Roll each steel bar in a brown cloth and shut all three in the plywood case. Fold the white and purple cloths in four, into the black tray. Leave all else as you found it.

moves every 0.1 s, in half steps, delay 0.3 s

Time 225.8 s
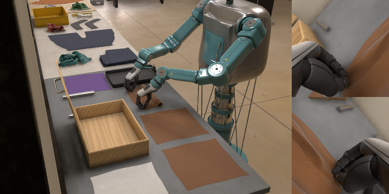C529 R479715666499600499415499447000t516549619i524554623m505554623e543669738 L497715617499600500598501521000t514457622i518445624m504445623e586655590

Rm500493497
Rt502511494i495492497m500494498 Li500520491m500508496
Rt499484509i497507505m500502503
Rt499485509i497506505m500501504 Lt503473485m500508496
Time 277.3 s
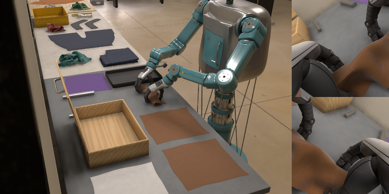C529 R499715663507598481412497453054t515513624i521581626m504582625e553677747 L510714636491598519596503529056t515489624i521420626m504418625e596663588

Rt500504500i500494500m500495500 Lt500496500i500506500
Rt500504500i500493500m500495500 Lt500496500i500506500m500505500
Rt500504500i500493500m500495500 Lt500496500i500506500m500505500
Rt500505500i500493500m500495500 Lt500495500i500506500m500505500
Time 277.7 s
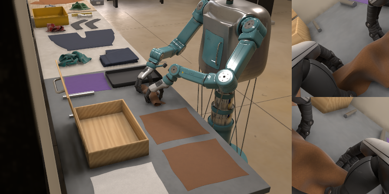C529 R499715663507598481412497453045t515517625i521575626m504577625e553677747 L510714636491598519596503529046t515485624i521427626m504421625e596663588

Rt500505500i500493500m500495500 Lt500495500i500506500m500505500
Rt500506499i500492499m500495500 Lt500495500i500507500m500505500
Rt500507499i500491499m500495500 Lt500494500i500508499m500505500
Rt500502499i500496499m500495500 Lt500499500i500504499m500505500
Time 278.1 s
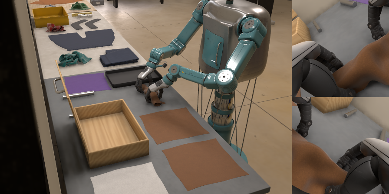C529 R499715663508598481412497453036t515519625i521567626m504572625e553677747 L510714636491598519596504529037t516481625i521433626m504426625e596663588

Rm500495500 Lm500505500
Lm500504500
Rt500502500m500495500 Lm500504500
Lm500504500
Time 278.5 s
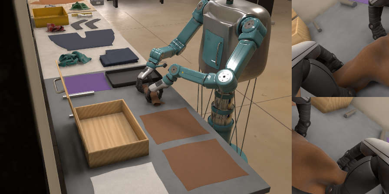C529 R499715663508598481412497453031t515520625i521565627m504567625e553677747 L510714636491598519596503529032t516481625i522435627m504431625e596663588

Rt500502500m500495500 Lm500504500
Rm500495500 Lm500504500
Rm500495500 Lm500504500
Rm500494500 Lm500505500
Rm500494499
Rm500493499 Lm500505500
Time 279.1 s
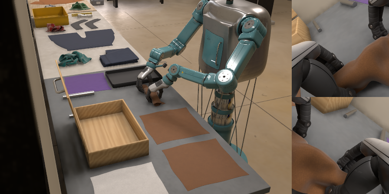C529 R499714663507598481412497453030t515518625i521564626m504562626e553677747 L510714636491598519596503529030t516482625i522436626m504437625e596663588

Rt500511498i499493498m500496498 Lm500506499
Rt502526494i499485495m500492496
R501508503501500498500t503538488i499477491m500487494 Lt500489499i499506499m500503499
R501506503t504540486i499475489m501486493 Lt501475494i499514495m500507497
Rm501487494 Lt503463488i499522491m500511495
Rt502540486m501487494 Lt503459485i499525489m500513494
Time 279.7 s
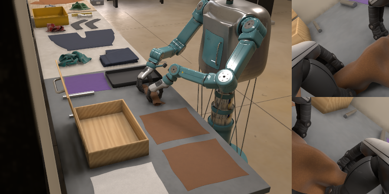C529 R499715663507598481412497452028t515518624i521563626m504560625e553677747 L510714636491598519596503529029t516483625i521437626m504440626e596663588

Rm500486495
Rt502540486i498475489
Ri498474489m501486495 Li504526489m501514494
Rm501486495 Lt504460485
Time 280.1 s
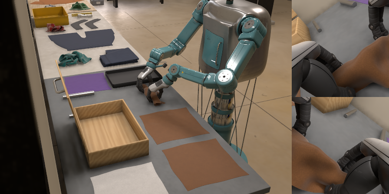C529 R499715663507598481412497453027t517520624i521562626m504560625e553677747 L510714636491598519596503529025t515479625i516438625m503440625e596663588

Rt502539486i492476490m501487495
Lt503459485i503526489m501514495
Ri495475489m501486495
Rt503538485i500474488m501485494
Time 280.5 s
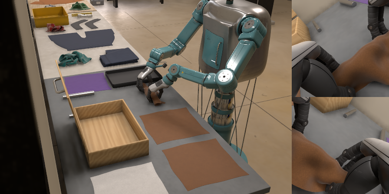C529 R499715663507598481412497453020t516523624i524560626m503557625e553677747 L511714636491598519596503529024t516479625i517439625m503441624e596663588

Lt503458484i500527488m502514494
hold
hold
R501502503 L501502503
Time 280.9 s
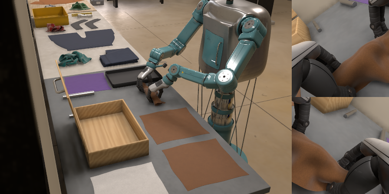C529 R499715663507598481412497452019t516524624i520560626m502557625e553677747 L510714636491598519596503529023t517479625i520440626m503442625e596663588

R501500503i500474488m503485494 L501500503i497526488
R499496502 L501496503
R500494500 L501494503m500514494
R501490498t502535487i498476489m500486494 L500490500t501460486i498525490m500513495e496490494
R502486496t502536486i498475489m499485493 L498486499t501459485i498526489m500514494
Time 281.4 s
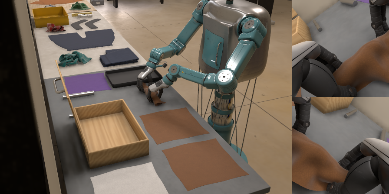C529 R499715663507598481412497452019t516525624i520559626m503557625e553677748 L511714635491598519596503529023t519479625i522440626m505442625e596663588

R501482498t502538485i497474488 L498484499t501457484i498527488m500515494
R501482498i496473488m501485493 L499484502
R500478500t503538485 L499482502
R500478500 L501482503i497527488
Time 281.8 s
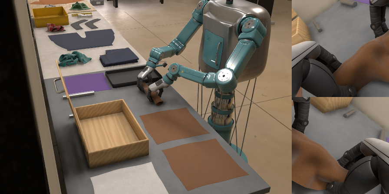C529 R499714664508598481412498453018t517525624i523559626m504556626e552677747 L511713635492598519596502529023t518479625i521441626m505443625e596662587

Rt503539485i497472487m501485492
L499494502
Rm502485492 L499496502
hold
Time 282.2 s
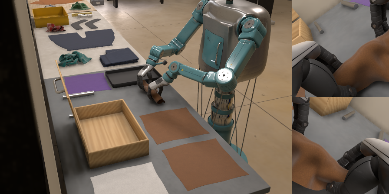C529 R499710664508598481412498453018t517525624i523559626m504555626e552676748 L511710635492598519596503529022t518480625i522441626m505443626e595661586

Lt501456483i496528487m500515492
R500496500
hold
hold
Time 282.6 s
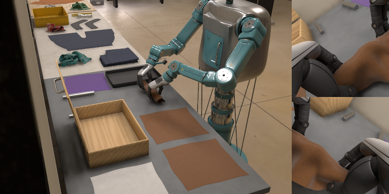C529 R499710663508598481412498453017t516525624i521559626m503555626e552676748 L510710635492598519596503529022t518479625i523441626m504443626e595661586

hold
R500490500 L502492501
R500484500e490494502 L502486501
R500478500e488492504 L500480500
R502478501 L500478500
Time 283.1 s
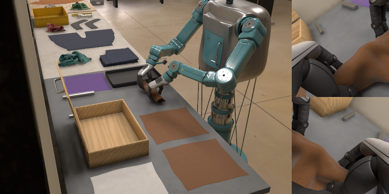C529 R499710663508598481412498452017t516525624i521559626m504555626e551676748 L510710636492598519596503529022t518479625i522441627m502444626e595661586

R500472500 L503472499
R500470500 L502468501
R500466500 L500466500
R500464500 L500464500500502500500
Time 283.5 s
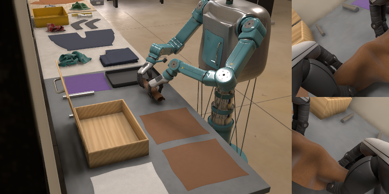C529 R499707663508598481412498453017t516525624i521559626m504555626e550675748 L510707636491598519596503529022t518479625i522441627m501444626e595660586

R498460499 L500462500
R498458499 L498460499
R498454499 L498454499
R498452499 L500452500e487476490
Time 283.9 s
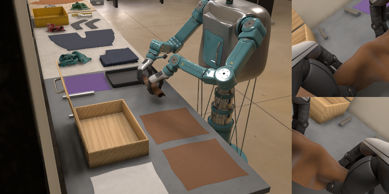C529 R499699663508598481412498453017t516525624i521559626m504555626e547673747 L511699636492598519596503529022t518479625i522441627m501444626e593657584

R498446499 L501448498
R498444499 L498444499
R498440499 L498442499
R498442499 L498444499
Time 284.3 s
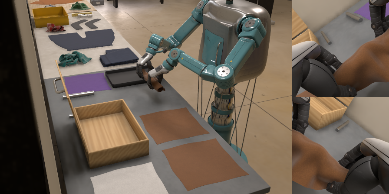C529 R498690663508598481412498452017t516525624i521559626m504555626e544670746 L510690635491598519596503529022t518479625i522441627m501444626e591653583

R498462499 L500462500
hold
hold
hold
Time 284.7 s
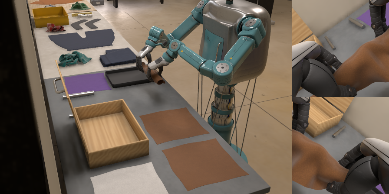C529 R498680663508598481412498452017t516526624i521559626m504555626e541668744 L510680635491598519596503529022t518479625i522441627m501444626e589650582

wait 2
B501501500
B502503500
R500496500 B503504500
B504504500
B504505500
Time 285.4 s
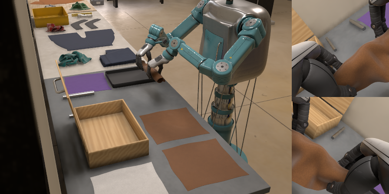C529 R497678663508598481412498452017t516525624i521559626m504555626e540667743 L509678635492598519596503529022t518479625i522441627m501444626e588649581

B504506500
B505507500
B506507500
B506507500
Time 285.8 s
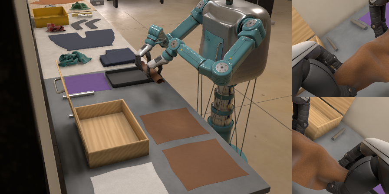C529 R497678660508598481412498452017t516525624i521559626m504555626e539667741 L509678633492598519596503529022t518479625i522441627m501444626e587649580

B506508500
B506508501
B506508501
B506508500
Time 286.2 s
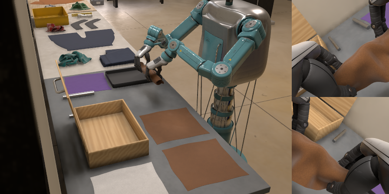C529 R495678656508598481412498452017t516525624i521559626m504555626e538667736 L507678628492598519596503529022t518479625i522441627m501444626e586649575

B506508500
B506507500
B505507500
B505506500
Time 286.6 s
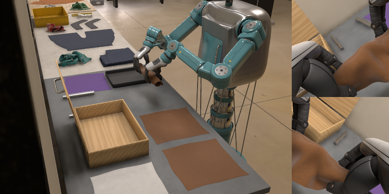C529 R494678652508598481412498452017t516525624i521559626m504555626e537667732 L506678624491598519596503529022t518479625i522441627m501444626e585649571

B504505500
B504505500
B503504500
B502503500
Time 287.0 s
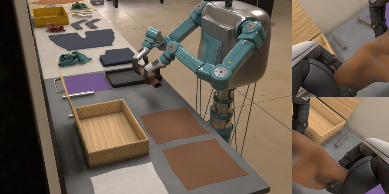C529 R493678648508598481412498452017t516525624i521559626m504555626e535667728 L505678620491598519596503529022t518479625i522441627m501444626e583649567

B502502500
L502496501
B500501500
B500501500
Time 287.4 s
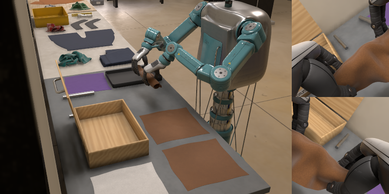C529 R492678646508598481412498452017t516525624i521559626m504555626e534667726 L504678618492598519596503529022t518479625i522441627m501444626e583649565

B501502500
B503503500
B504504500
B504505500
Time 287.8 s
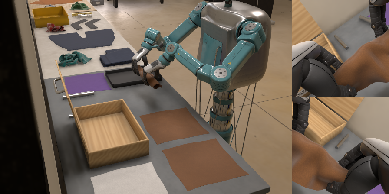C529 R492678645508598481412498452017t516525624i521559626m504555626e534667726 L504678618491598519596503529022t518479625i522441627m501444626e583649565

B504505500
B504506500
B505507500
B506507500
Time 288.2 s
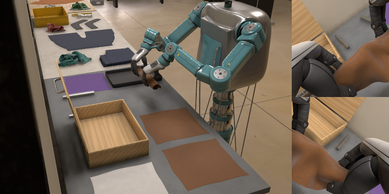C529 R491678643508598481412498452017t516525624i521559626m504555626e534667724 L503678616492598519596503529022t518479625i522441627m501444626e582649563

B506508501
B506508501
B506508500
B506508500
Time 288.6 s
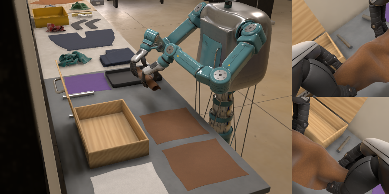C529 R490678639508598481412498452017t516525624i521559626m504555626e532667719 L502678612491598519596503529022t518479625i522441627m501444626e581649558

B506508500
B506507500
B506507500
B505507500
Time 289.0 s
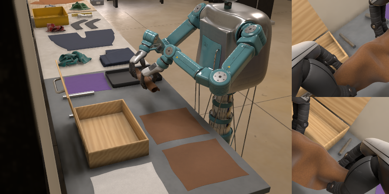C529 R489678635508598481412498452017t516525624i521559626m504555626e531667715 L501678607491598519596503529022t518479625i522441627m501444626e579649554

B504506500
B504505500
B504504500
B503504500
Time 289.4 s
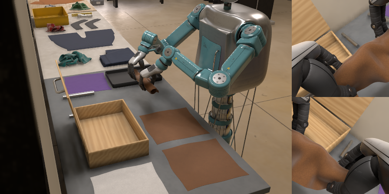C529 R487678631508598481412498452017t516525624i521559626m504555626e530667712 L499678604492598519596503529022t518479625i522441627m501444626e578649551

B502503500
hold
hold
B501501500
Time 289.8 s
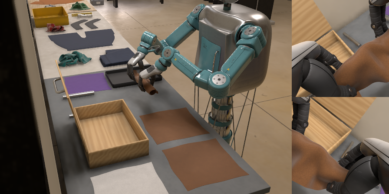C529 R486678629508598481412498452017t516525624i521559626m504555626e529667709 L499678601492598519596502529022t518479625i522441627m501444626e577649548

hold
B502502500
B503504500
B503505500
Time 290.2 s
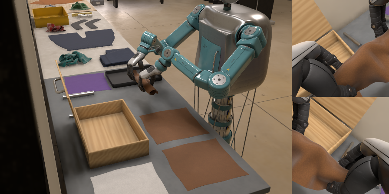C529 R486678629508598481412498452017t516525624i521559626m504555626e529667709 L499678601491598519596503529022t518479625i522441627m501444626e577649548

B504505500
B505506500
B505506500
B505507501
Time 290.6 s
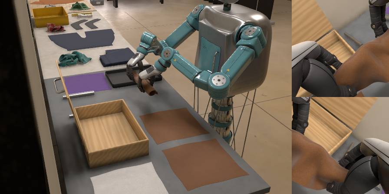C529 R486678626508598481412498452017t516525624i521559626m504555626e528667706 L498678598491598519596503529022t518479625i522441627m501444626e576649545

B506507501
B506508500
B506508500
B506508500
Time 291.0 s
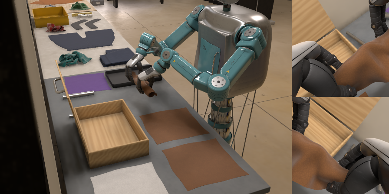C529 R485678623508598481412498452017t516525624i521559626m504555626e527667702 L497678595491598519596503529022t518479625i522441627m501444626e575649542

B506508500
B506508500
B506507500
B505507500
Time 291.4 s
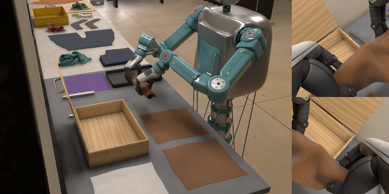C529 R483678619508598481412498452017t516525624i521559626m504555626e526667699 L496678591491598519596503529022t518479625i522441627m501444626e574649538

B505506500
B505506500
B504505500
B503504500
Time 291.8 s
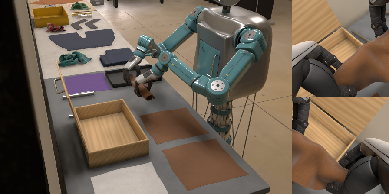C529 R482678615508598481412498452017t516525624i521559626m504555626e524667695 L494678587491598519596503529022t518479625i522441627m501444626e573649534

B502503500
B502502500
hold
B500501500
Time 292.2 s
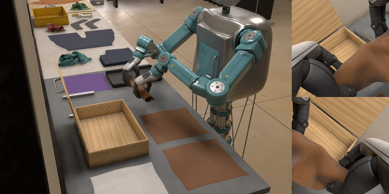C529 R481678612508598481412498452017t516525624i521559626m504555626e523667692 L493678584491598519596502529022t518479625i522441627m501444626e572649531

B500501500
B501502500
B503503500
B503504500
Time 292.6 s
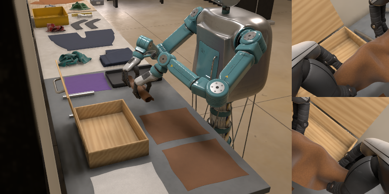C529 R481678611508598481412498452017t516525624i521559626m504555626e523667692 L493678583492598519596502529022t518479625i522441627m501444626e572649531

B504505500
B504505500
B505506501
B505507501
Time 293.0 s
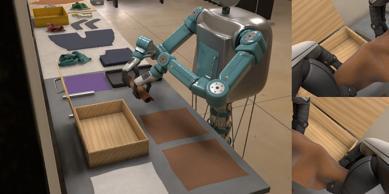C529 R480678610508598481412498452017t516525624i521559626m504555626e523667690 L493678582491598519596503529022t518479625i522441627m501444626e572649529

B506507500
B506507500
B506508500
B506508500
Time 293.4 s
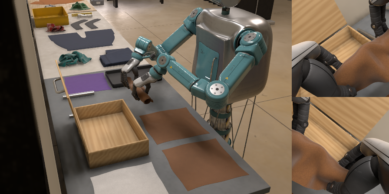C529 R479678606508598481412498452017t516525624i521559626m504555626e522667687 L492678579491598519595503530022t518479625i522441627m501444626e571649526

B506508500
B506508500
B506508500
B506507500
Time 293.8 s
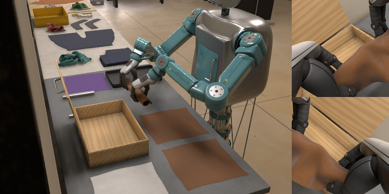C529 R478678601508598481412498452017t516525624i521559626m504555626e520667681 L490678574491598519596503530022t518479625i522441627m501444626e569649521

B505506500
B504506500
B504506500
B504505500
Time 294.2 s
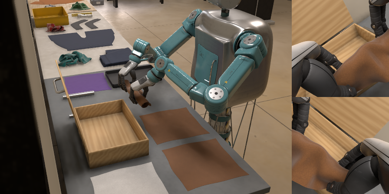C529 R477678598508598481412498452017t516525624i521559626m504555626e519667678 L489678570491598519596503530022t518479625i522441627m501444626e568649518

B503503500
B502502500
B501502500
hold
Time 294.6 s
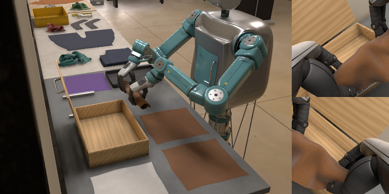C529 R476678595508598481412498452017t516525624i521559626m504555626e518667675 L488678567491598519596503530022t518479625i522441627m501444626e567649514

hold
B501501500
B502502500
B503503500
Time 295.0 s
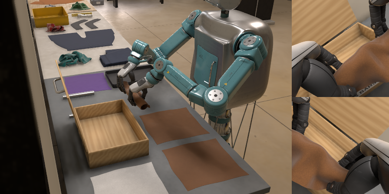C529 R476678594508598481412498452017t516525624i521559626m504555626e518667674 L488678566491598519596503530022t518479625i522441627m501444626e567649514

B504504501
B504505501
B504506500
B505507500
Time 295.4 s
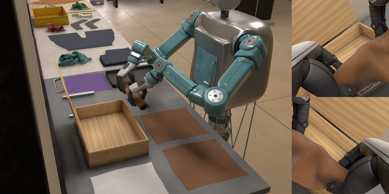C529 R475678593508598481412498452017t516526624i521559626m504555626e517667673 L487678565491598519595503530022t518479625i522441627m501444626e566649513

B505507500
B506507500
B506508500
B506508500
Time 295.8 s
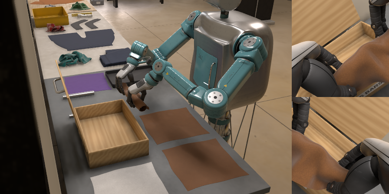C529 R474678590508598481412498452017t516526624i521559626m504555626e516667670 L487678562491598519595503530022t518479625i522441627m501444626e565649509

B506508500
B506508500
B506508500
B506507500
